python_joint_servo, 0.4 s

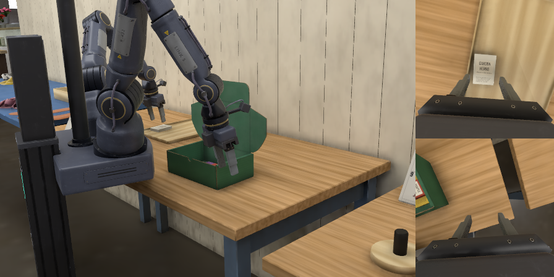R joints 34 8 -11 130 -10 20 -40, 288 -406 127, 21 0 -98, 1 -100 0, 60. L joints 63 36 25 95 -45 33 8, 405 540 65, 19 8 -98, 38 -93 0, 67. Torso joints 539. Base. Camera -237 -1451 531, 40 88 -27, 91 -42 -4
right.servo_j([0.601, 0.136, -0.198, 2.271, -0.169, 0.343, -0.695])
right.gripper.move(0.060)
left.servo_j([1.105, 0.630, 0.430, 1.653, -0.777, 0.575, 0.142])
left.gripper.move(0.067)
torso.move(0.539)
base.move(0.000, 0.000, 0.000)

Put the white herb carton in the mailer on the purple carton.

right.servo_j([0.601, 0.136, -0.198, 2.270, -0.170, 0.343, -0.695])
left.servo_j([1.082, 0.704, 0.364, 1.650, -0.827, 0.493, 0.178])
